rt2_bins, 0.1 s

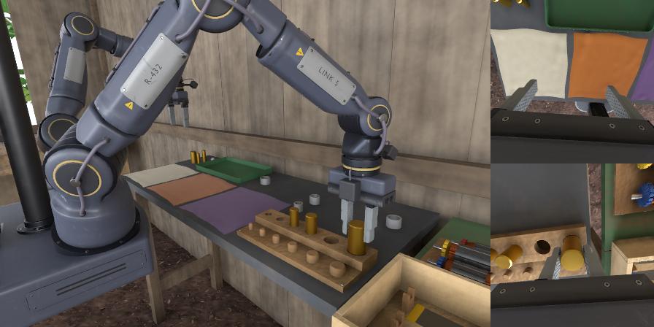R 456 -479 73, 0 0 -100, 0 -100 0, 35. L 478 321 233, 0 0 -100, 0 -100 0, 110. Base. Camera -17 -752 359, 58 77 -26, 79 -62 -6

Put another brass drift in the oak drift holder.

0 128 128 126 128 128 128 191 128 128 128 128 128 128 0 128 128 128
